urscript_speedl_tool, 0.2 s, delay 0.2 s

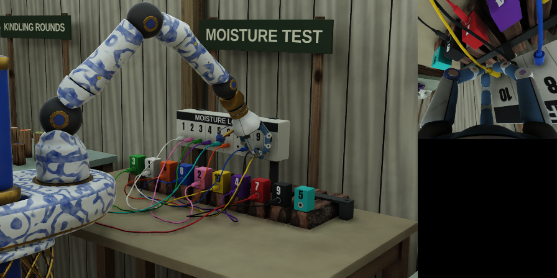R 166 383 1885, 47 84 27, 19 -39 90, 14, tips 0 -15 145, 18 9 146, -10 2 143. Base. Camera 1364, 0 18 98, 100 -1 0

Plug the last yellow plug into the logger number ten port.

speedl(in_tool([0.006, -0.015, -0.009, -0.65, -0.10, 0.13]), a=5)
rq_move(225)
set_thumb([0.000, -0.010, 0.005])
set_index([-0.012, -0.002, -0.004])
set_middle([-0.022, 0.026, 0.010])
set_base([0.000, 0.000, 0.00])
